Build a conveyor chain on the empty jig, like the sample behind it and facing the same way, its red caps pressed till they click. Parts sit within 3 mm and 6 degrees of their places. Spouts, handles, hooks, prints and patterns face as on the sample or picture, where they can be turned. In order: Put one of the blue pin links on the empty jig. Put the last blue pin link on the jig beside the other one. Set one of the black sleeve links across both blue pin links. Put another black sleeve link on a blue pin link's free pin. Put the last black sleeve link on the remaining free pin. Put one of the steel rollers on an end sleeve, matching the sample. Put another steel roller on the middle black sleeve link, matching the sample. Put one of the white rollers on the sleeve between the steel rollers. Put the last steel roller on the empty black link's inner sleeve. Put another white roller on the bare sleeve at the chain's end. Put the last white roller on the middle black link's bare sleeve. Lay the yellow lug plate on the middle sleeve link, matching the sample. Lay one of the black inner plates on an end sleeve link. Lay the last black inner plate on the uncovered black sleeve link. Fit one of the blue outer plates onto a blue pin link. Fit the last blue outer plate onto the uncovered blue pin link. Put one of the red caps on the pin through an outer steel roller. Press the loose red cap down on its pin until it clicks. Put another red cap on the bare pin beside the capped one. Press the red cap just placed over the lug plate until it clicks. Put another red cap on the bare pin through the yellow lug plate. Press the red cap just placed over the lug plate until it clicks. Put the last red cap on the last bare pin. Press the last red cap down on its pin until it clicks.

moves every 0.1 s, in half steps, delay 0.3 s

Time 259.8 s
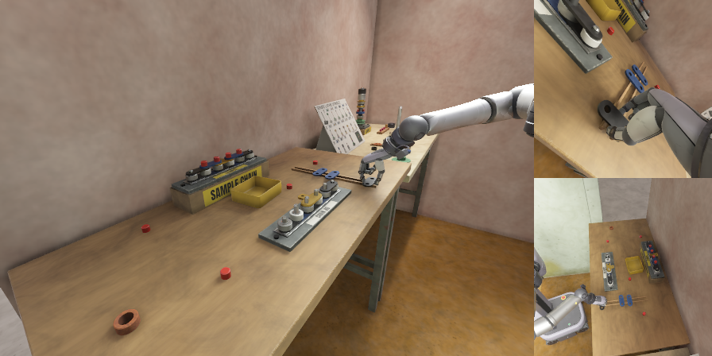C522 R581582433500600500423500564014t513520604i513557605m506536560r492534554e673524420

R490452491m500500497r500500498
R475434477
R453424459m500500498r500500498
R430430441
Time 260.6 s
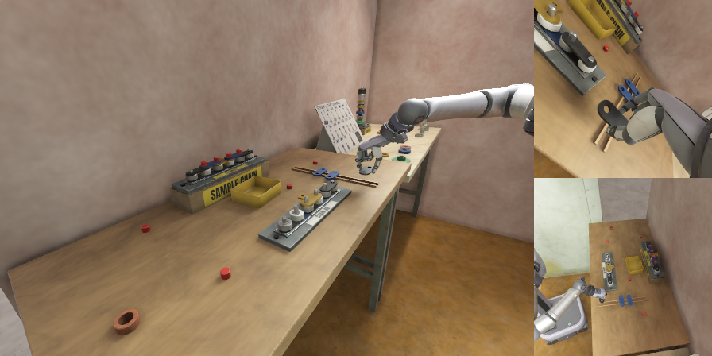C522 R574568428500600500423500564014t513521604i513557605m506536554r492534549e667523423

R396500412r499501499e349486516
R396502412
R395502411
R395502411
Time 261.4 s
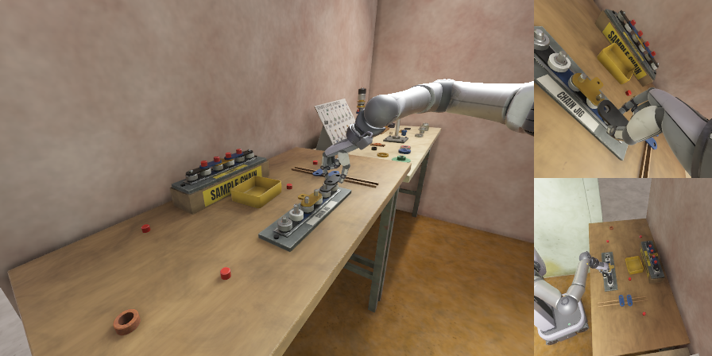C522 R540564400501600500423500564014t513521604i513557605m506537553r491536547e620518429

R403502416e393502431
R418504427
R437508444
R459514465
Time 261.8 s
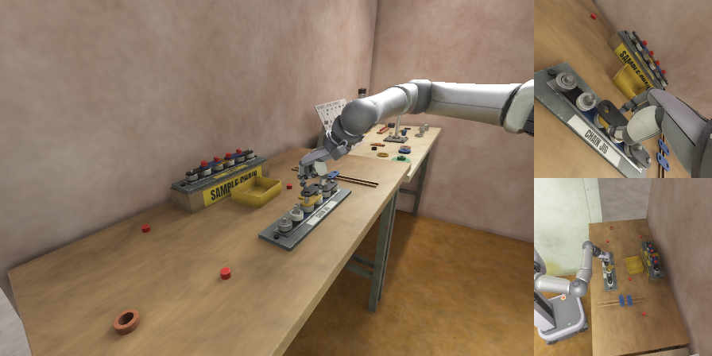C522 R523564385500600501423500563014t513521604i513557605m506537553r491536547e598517420

R479520481
R493520493
hold
R500506500
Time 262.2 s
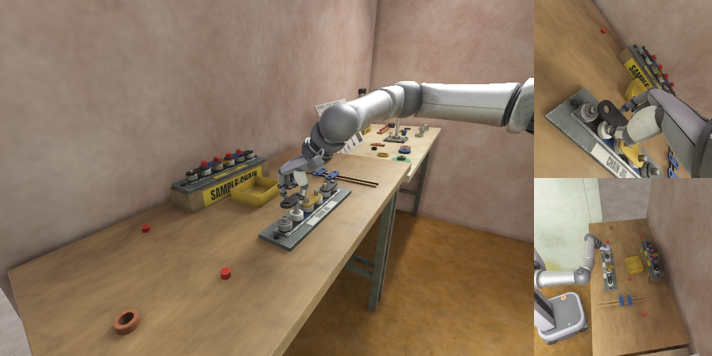C522 R511565375500600501422500563014t513521604i513557605m506537553r491536547e586517411

hold
hold
hold
hold
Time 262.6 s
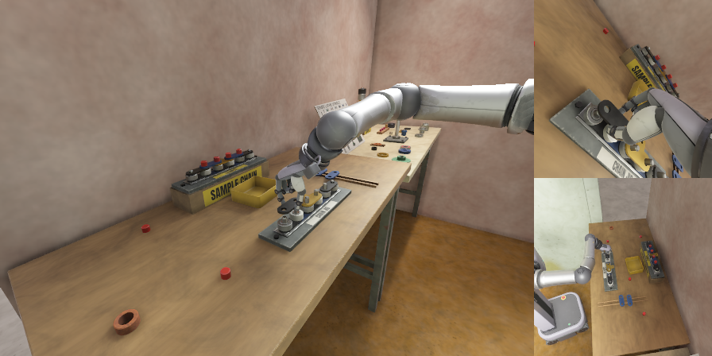C522 R510567374500600501422500563014t513521604i513557605m506537553r491536547e585518410

hold
R501502499
R501504499500502500500
R503508497
R503512497
R501514499
R501514499
R500514500
R501514499
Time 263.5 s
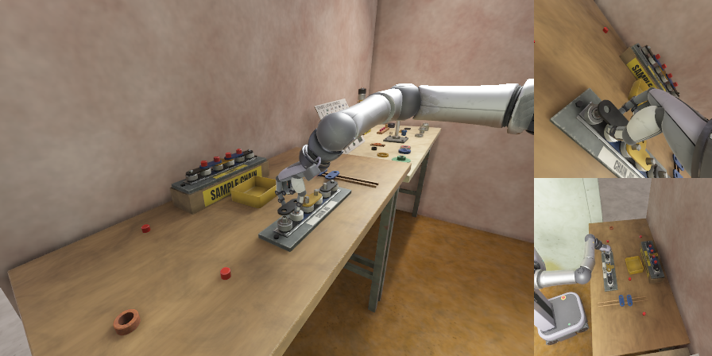C522 R510568374500600501423500564014t513521604i513557605m506537553r491536547e585519410

R500514500
R501514499
R501514499
R501514499
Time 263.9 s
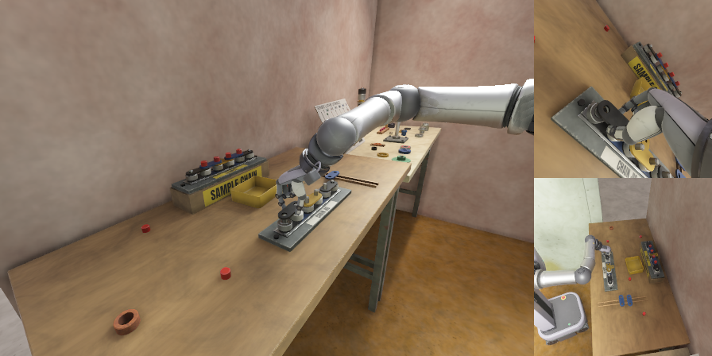C522 R510570374500600501423500564014t513521604i513558605m506537553r491536547e585520410

R501514499
R501514499
R500514497
hold
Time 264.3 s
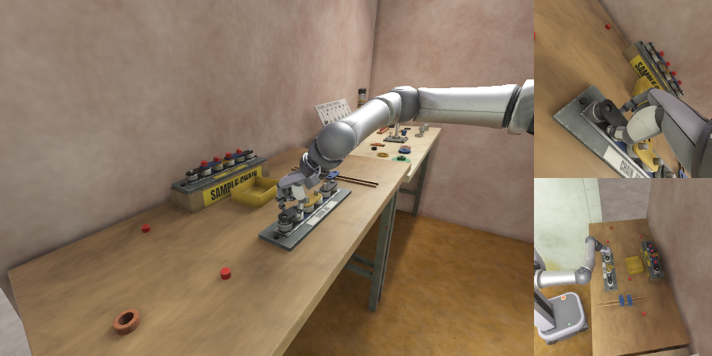C522 R511573374500600501423500564014t513521604i513558605m506537553r491536547e585520410

hold
hold
R500502500t501510498i501490498
Rt501500500i500499500
